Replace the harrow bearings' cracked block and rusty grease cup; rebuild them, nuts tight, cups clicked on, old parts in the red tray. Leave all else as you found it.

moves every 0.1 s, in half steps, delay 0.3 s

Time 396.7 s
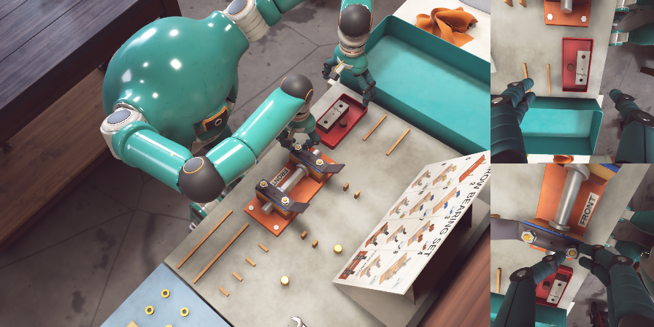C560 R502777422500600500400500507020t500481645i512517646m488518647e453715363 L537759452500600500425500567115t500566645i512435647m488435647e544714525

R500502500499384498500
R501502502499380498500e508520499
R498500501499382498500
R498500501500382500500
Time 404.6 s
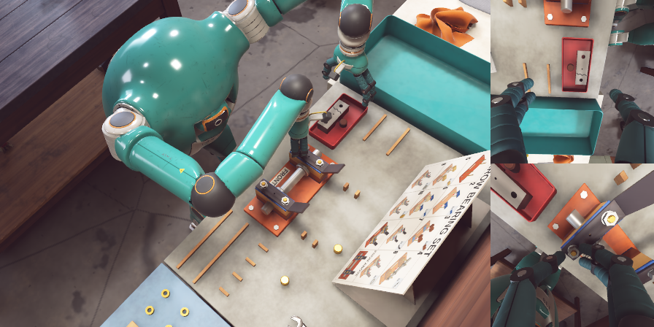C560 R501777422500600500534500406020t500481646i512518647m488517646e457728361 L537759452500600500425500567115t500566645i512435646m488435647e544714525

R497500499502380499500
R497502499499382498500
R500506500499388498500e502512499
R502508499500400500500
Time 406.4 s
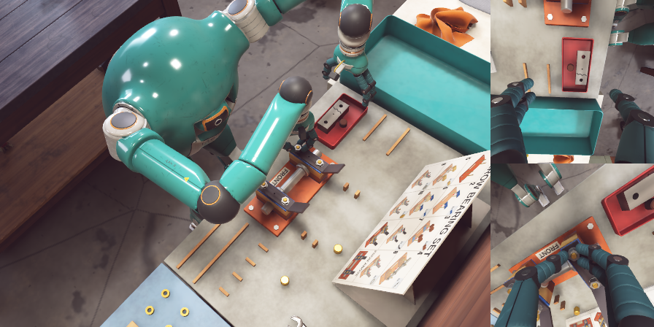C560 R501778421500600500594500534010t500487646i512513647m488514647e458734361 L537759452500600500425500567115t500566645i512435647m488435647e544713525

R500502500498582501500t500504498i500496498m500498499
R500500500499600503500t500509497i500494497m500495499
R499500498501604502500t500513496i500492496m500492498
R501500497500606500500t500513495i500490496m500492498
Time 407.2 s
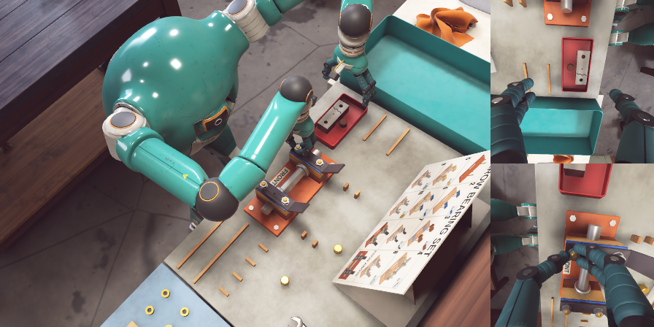C560 R502778422500600500574500433007t500488646i512510647m488513646e458731361 L537759452500600500425500567115t500566645i512435647m488435647e544714525

R499500496501604502500e491478499
R499500496499606503500
R499500496499606503500
R497500497498604501500
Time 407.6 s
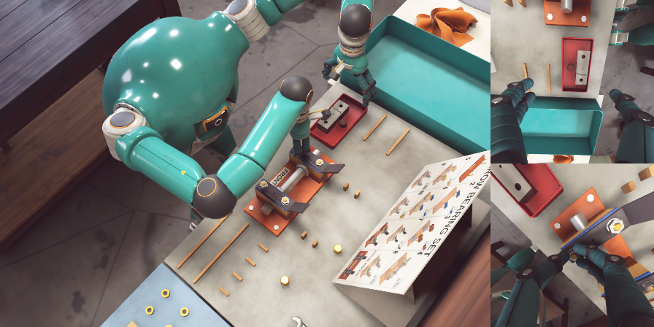C560 R502778422500600501506501400007t500488646i512510647m488513646e457727361 L537759452500600500425500567115t500566645i512435647m488435647e544714525

R497500497498604501500
R497500497501606502500
R497500499501604502500
R496498499501604502500e493474504
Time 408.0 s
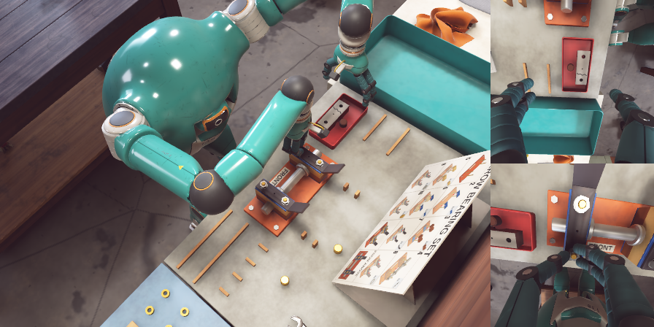C560 R502778422500600500434500425007t500488646i512509647m488513646e456723362 L537759452500600500425500567115t500566645i512435647m488435647e544714525

R496498499501604502500
R496498499501604502500
R496500501501598502500i500492497
R497500503501562502500
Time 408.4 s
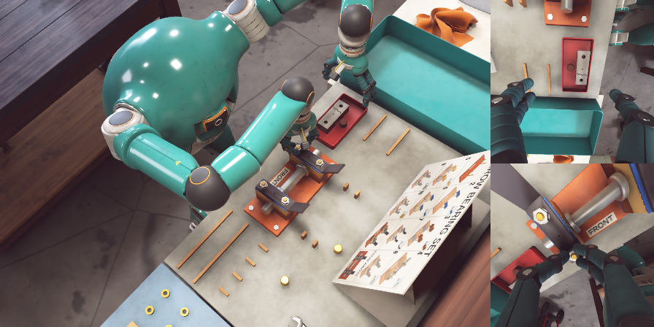C560 R502778421500600500400500492006t500488646i512509647m488513646e454719362 L537759452500600500425500567115t500566645i512435647m488435647e544714525

R497500503500524500500
R497500503500504500500
Rt500513495i500494498
R499500503501506502500t500515493i500493497m500493497
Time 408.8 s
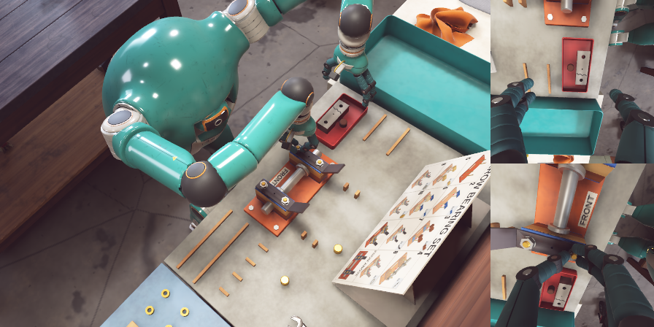C560 R502778421500600500408500538006t500488646i512508646m488513646e453716363 L537759452500600500425500567115t500566645i512435646m488435647e544714525

R499500503501544502500t500520490i500488495m500489495
R497502503501584502500i500487494m500488495
R497502503500602500500e492472509
R499506504501600502500t500511495m500490497
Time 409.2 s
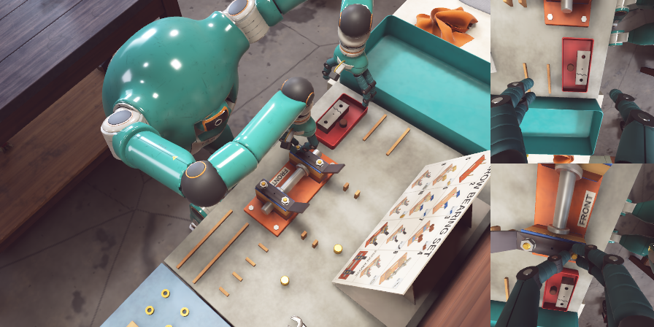C560 R502778421500600500414500551004t500489645i512508647m488512645e453716363 L537759452500600500425500567115t500566645i512435647m488435647e544714525

R499506504501564502500t500512494i500489494m500490496
R501506504502524499500
hold
hold
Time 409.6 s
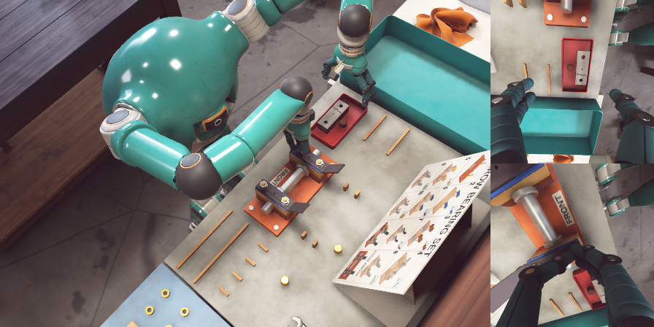C560 R502778421500600499461501592000t500494643i512504645m488512645e452711364 L536759452500600500425500567115t500566645i512435646m488435647e544714525

R502506506501500502500t500513493m500489495
Rt500507496i500496497m500493497
Rt500496500i500506500m500500499
Rt500488502i500513501m500505501
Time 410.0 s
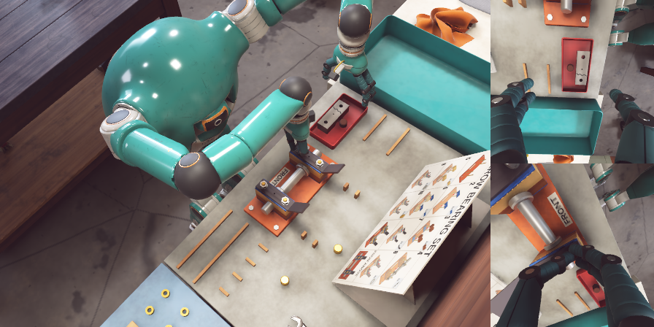C560 R502778421500600499463501593000t500494643i512504645m488512645e452710364 L536759452500600500425500567115t500566645i512435646m488435647e544714525

Rt500486503i500515502m500507502
Rt500485504i500517503m500507502
Rt500488503m500504501
Rt500496501i500503501m500501500
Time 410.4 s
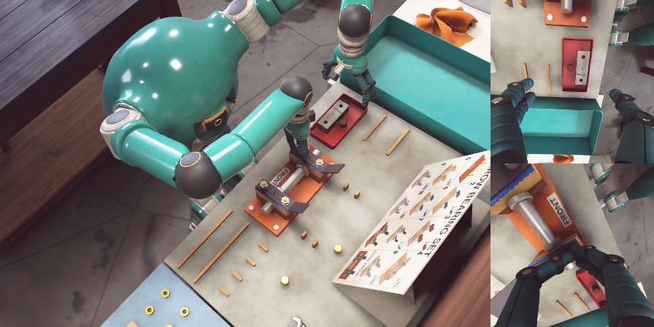C560 R501778421500600500463500593009t500487643i512511645m488515646e452710365 L536759452500600500425500567115t500566645i512435647m488435647e544714525

Rt500501500i500499501
Rt500504499
R500498500i500498500
R500492500
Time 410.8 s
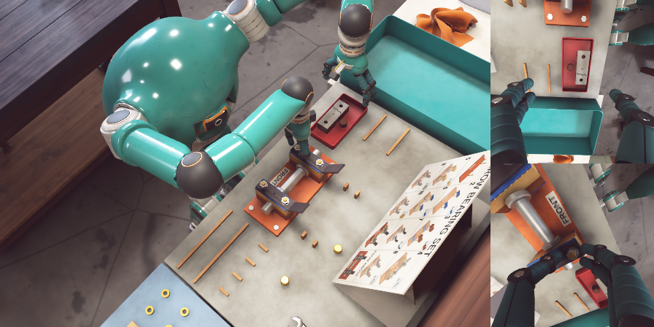C560 R502779421500600500463500593025t500478646i512520647m488518647e452711365 L537759452500600500425500567115t500566645i512435647m488435647e544714525

R500484500t500501500
R498478501
R498478501
R499486503
